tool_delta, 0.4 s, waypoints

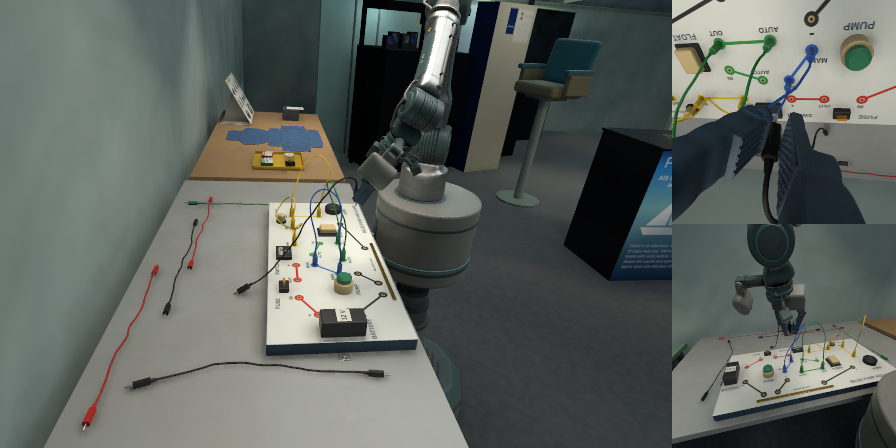R 87 384 945, -43 89 13, -25 3 -97, 12. Base. Camera 629, 3 44 90, 100 -7 0

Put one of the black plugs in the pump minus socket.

R580515602497496509497 B500500500
